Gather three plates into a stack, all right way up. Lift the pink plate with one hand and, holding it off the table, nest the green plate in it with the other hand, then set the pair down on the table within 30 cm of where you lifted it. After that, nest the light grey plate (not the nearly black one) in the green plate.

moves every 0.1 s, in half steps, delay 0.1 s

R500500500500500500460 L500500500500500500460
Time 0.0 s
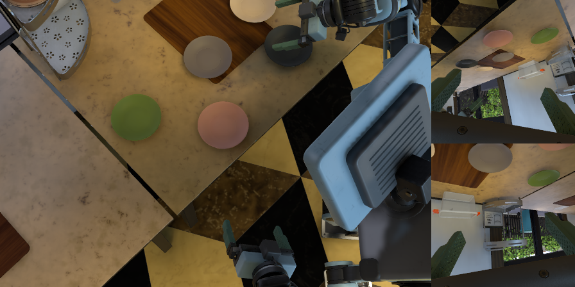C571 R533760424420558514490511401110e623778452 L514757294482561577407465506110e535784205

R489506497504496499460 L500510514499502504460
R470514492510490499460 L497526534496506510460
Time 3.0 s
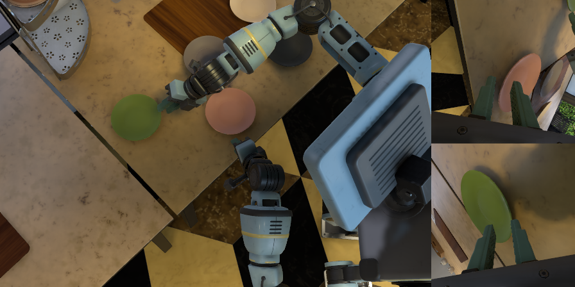C571 R454820393431571487570571512022e558764436 L508820363468571563468429563022e529799253

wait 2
L508496514500504500500
L521492539500510500500
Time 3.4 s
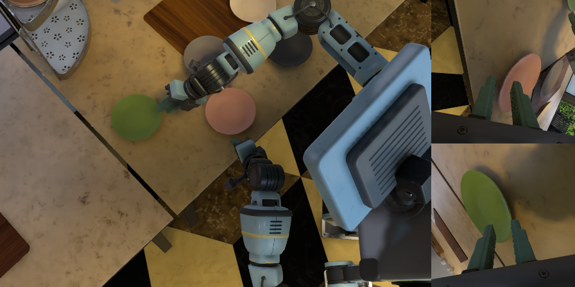C571 R454820393431571487570571513022e558764436 L508820363468571563468429563022e529799253

L523498550500512500500
L516514543501512501500
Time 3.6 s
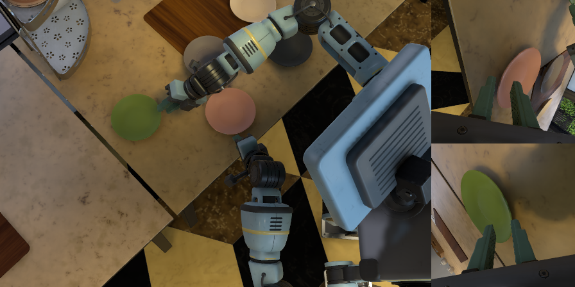C571 R454820393431571487570571513022e558764436 L510819367470571564470429564022e529798256

L507518527501510501500
hold
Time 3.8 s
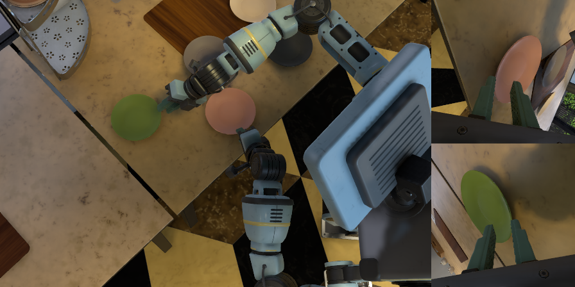C571 R454820393431571487570571513022e558764436 L512820372473571565473429565022e530798260

hold
R499502501 L501502501
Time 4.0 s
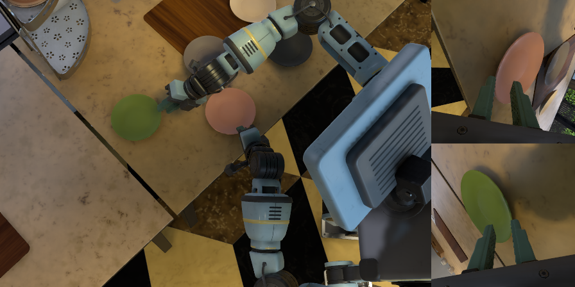C571 R454820393431571487570571513022e558764436 L512822373474570566475429566022e530798261

R493514504 L501512507499500499500
R487526507501498501500 L500522514
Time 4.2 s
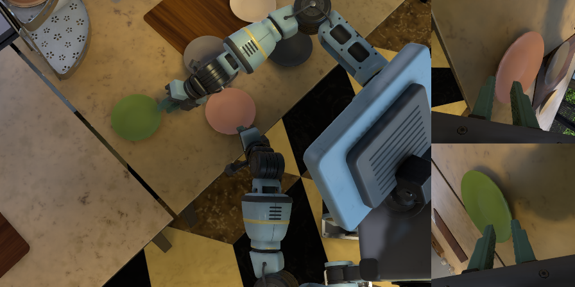C571 R454820393431571487570571512022e558764436 L512822373474570566475429566022e531798261

R484530504 L495528518
R483528500500500500500 L494528517501498499500
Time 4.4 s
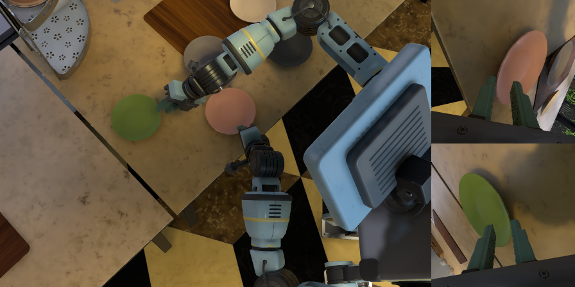C571 R453823394430571487569571513022e557765435 L512824375475571566474429566022e531799263

R482520495 L494520517
R482512495 L493512515500500500500
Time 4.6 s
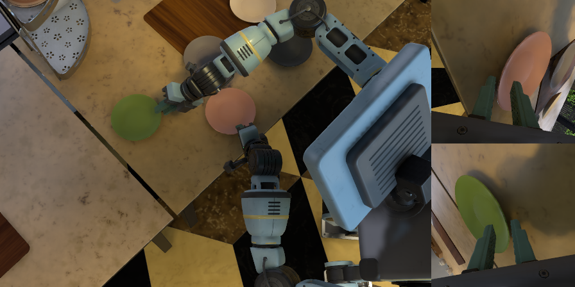C571 R451826394430571487569571513022e555766434 L512827377474571566474429566022e532800264

R485506496 L494506514
R487502498 L496502513
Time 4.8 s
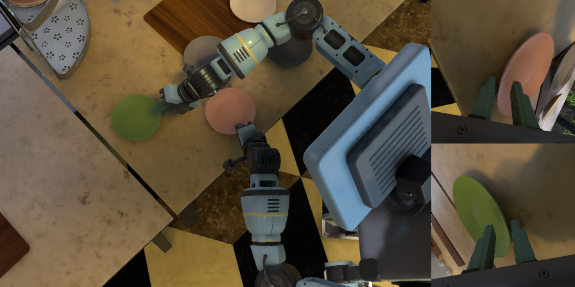C571 R449827393430571487569571513022e553767432 L511829378475571566474429566022e533801266

R493500498 L497500508
hold
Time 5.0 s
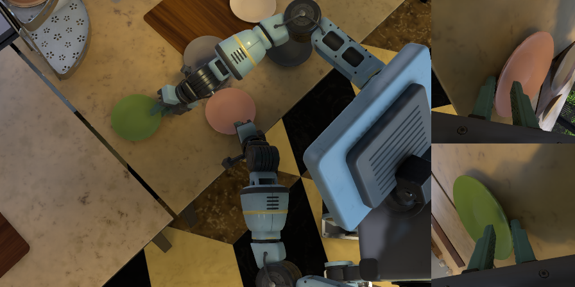C571 R447828393430571487569571513023e552767431 L510829380475571566474429566022e533800268

hold
R500500500500500500478 L500498500500500500478
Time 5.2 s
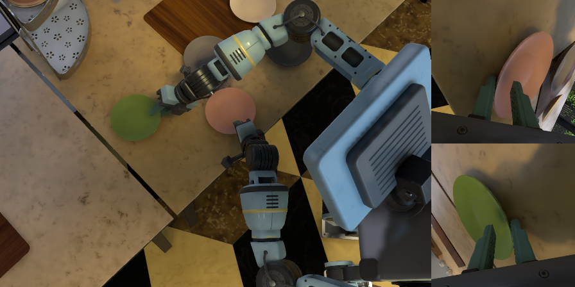C571 R447828393430571487569571513022e552767431 L510829380474571566474429566022e533800268

hold
hold
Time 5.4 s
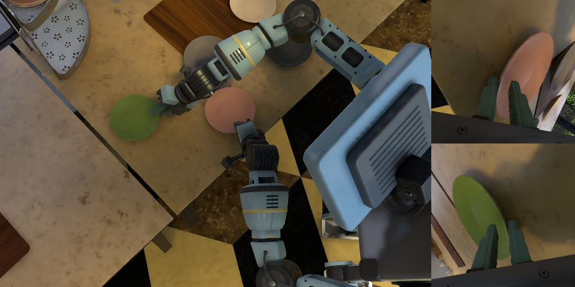C571 R447828393430571487569571513009e552767431 L510829380474571566474429566010e533800268

hold
R500498503 L501502499
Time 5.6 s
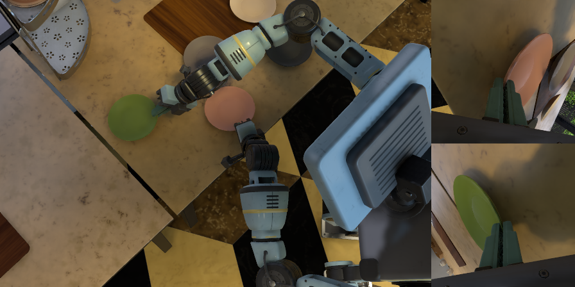C571 R447827392430570487569571513003e552767431 L510828380474570566474429565003e533800268

R500480503500498500500 L501480499500500500500
R503454506500494500500 L494456497500498500500
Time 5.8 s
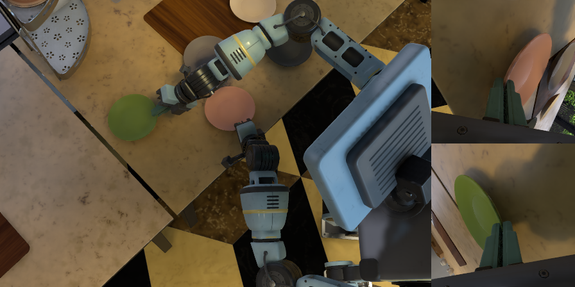C571 R447826393430570486568572514002e552767431 L510827380474570567474428565002e533800268

R510428507499486501500e525482520 L469436494504496501500
R520410509496480507500 L442432492510494504500
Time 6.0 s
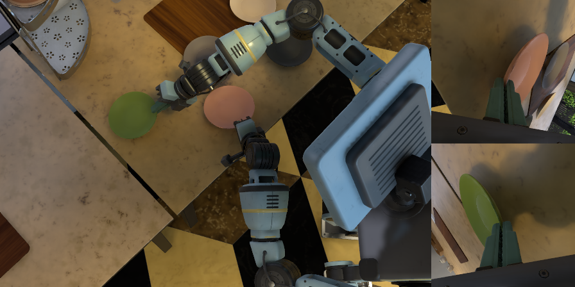C571 R447820394430570484568571516002e553765432 L509822380473570567473428564002e532798268

R535414513496476510500 L420448489513494507500
R549420516496472510500 L408466486513494507500
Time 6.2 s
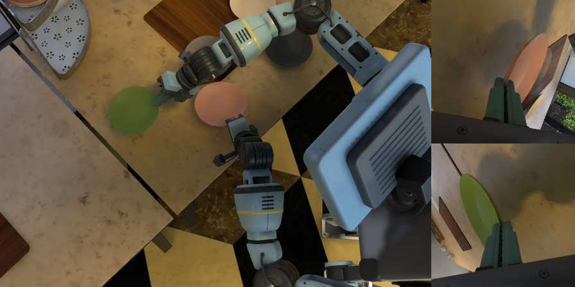C571 R450810395430568477565574520002e558763436 L501815379470566569473425561002e531794267

R566440517496470510500 L403486486511494506500
R579458515494470511500 L404500487511494506500
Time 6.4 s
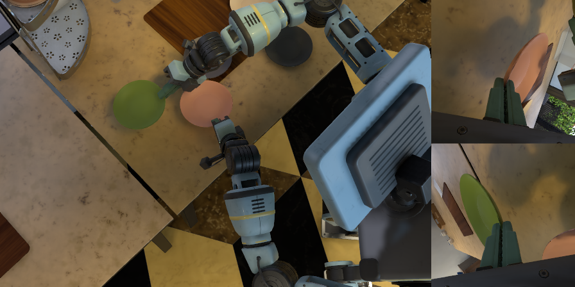C571 R456802397431565469560576526002e564761440 L491812377467562571474422557002e530793266

R590482516496472510500 L422504489510496504500
R592498511497476508500 L446504491506496503500
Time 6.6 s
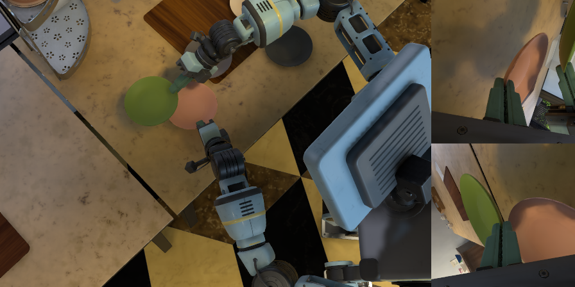C571 R466799398432561460553579530002e573762445 L480812376465559573474419553002e530792266

R576504507497482506500 L472500497
R555504505499486504500
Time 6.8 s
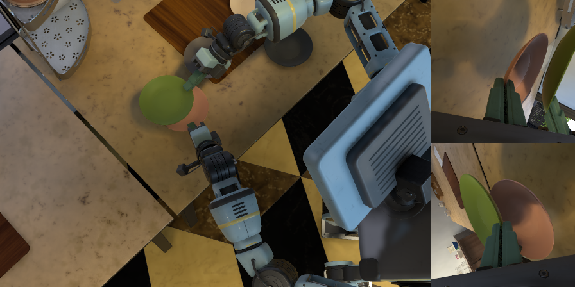C571 R475799399434559454548581534002e583765449 L476813375464558573474418552002e530792266

R528504503499492501500
L500500497
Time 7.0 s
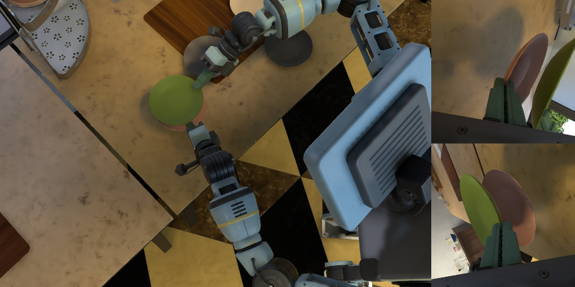C571 R480799400435558450546582536002e588766451 L475812375463558573474418551002e530792267

R500500500
hold
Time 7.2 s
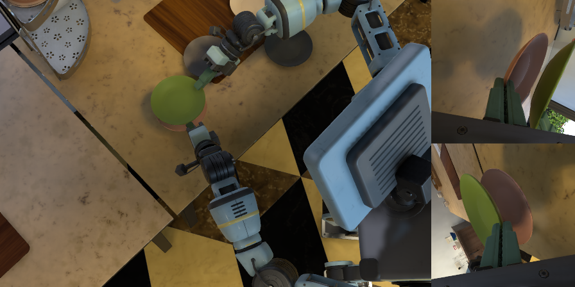C571 R481800400436558450546582535002e589766451 L475812375463558573474418552002e530792267

R500502500
R501510501499500499500
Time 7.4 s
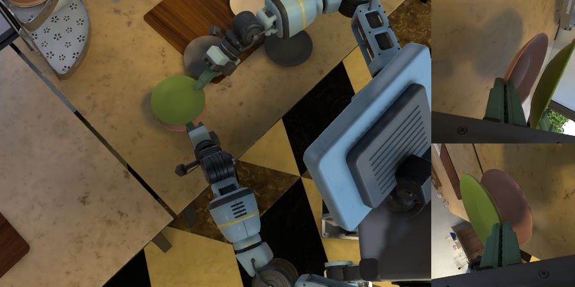C571 R481800400436558450546582535002e589766451 L475812375463558573474418552002e530792267

R501518501497500494500
R501522504496500493500
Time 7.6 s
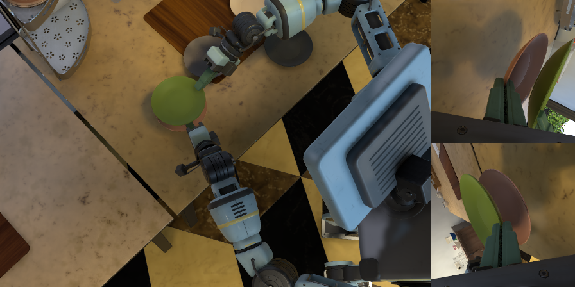C571 R481801400436558450547581535002e589767451 L475812375463558573474418552002e530792266

R503524503496500493500
R503520503497500494500
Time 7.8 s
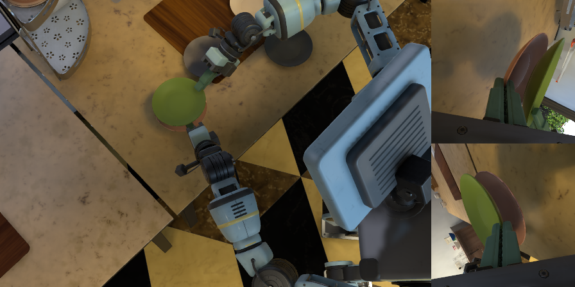C571 R481804400438559449549580534002e589767451 L475812375463558573474418552002e530792266

R501514501499500496500
hold
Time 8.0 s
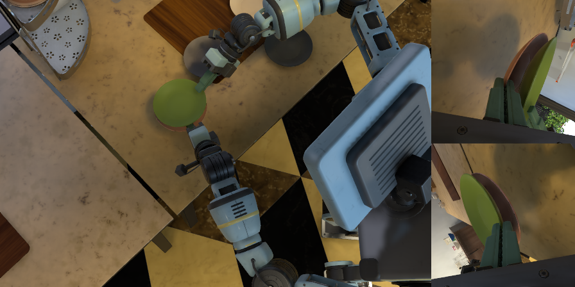C571 R481806401439560448551580533002e588767451 L475812375463558573474418552002e530792266

hold
hold
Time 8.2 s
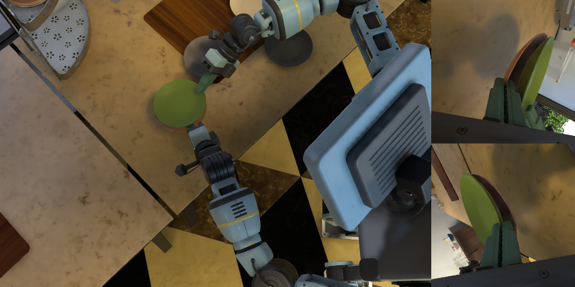C571 R481806401440561448551579533002e588767451 L475812375463558573474418552002e530792266

R508498506500500500511
R515496513
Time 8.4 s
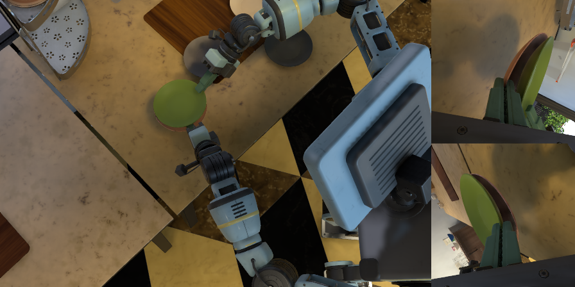C571 R481806401440561448551579533002e588767451 L475812375463558573474418552002e530792266

R522488520
R528480526
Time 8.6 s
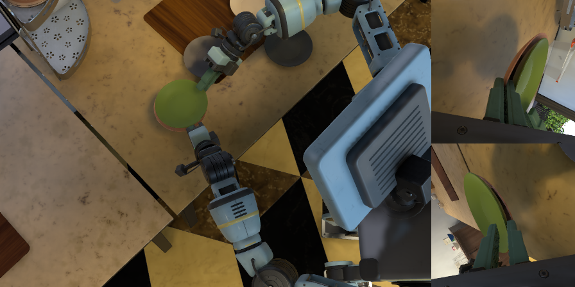C571 R484806403440561448551579533013e590767452 L475812375463558573474418552002e530792266

R538472542501504499500 L500500500501500501500
R546468559503506500500
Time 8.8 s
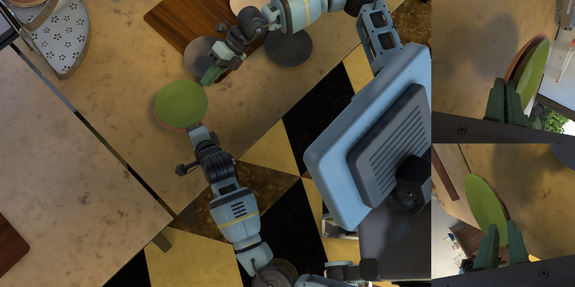C571 R487803406439561449552579533013e594768452 L475812375463558573474418552002e530792267

R546484576504512499500
R542506590504516496500 L500502500
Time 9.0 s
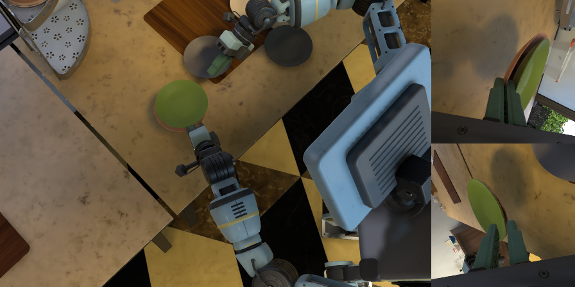C571 R492800413438561451553579532013e601769453 L475813375463557573475418551002e530792266

R541520594506518494500 L507516493499504499500
R542524593506520494500e557510501 L514532483496508496500
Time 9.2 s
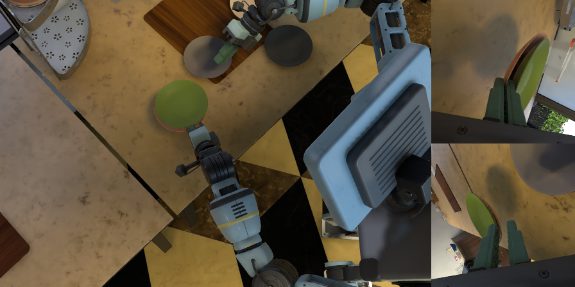C571 R497801424436563457556577530013e607771454 L475813375464557573475418552002e530792266

R547524591507520496500e555506497 L519542479494510494500e505526482
R547528588507520496500e554506495 L519548479496512493500
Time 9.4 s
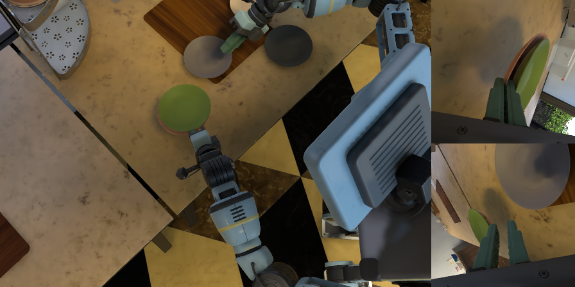C571 R502804434434565463560576527013e614772454 L477817373467560573475420554002e530793264

R534548573507522493500 L513546485497510494500
R516566551507522493500 L507536493497506497500
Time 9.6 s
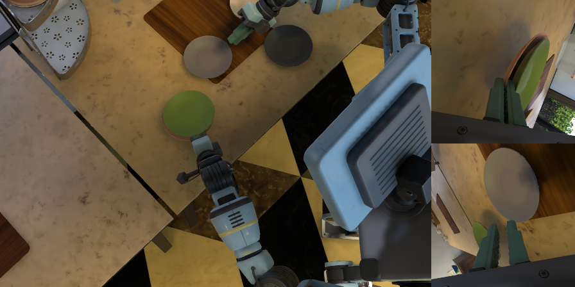C571 R507807443432567470563574524013e620773453 L479823370472562574475421556002e530797263

R500566525507518496500 L501528499
R491552508504512499500 L500520500499502499500
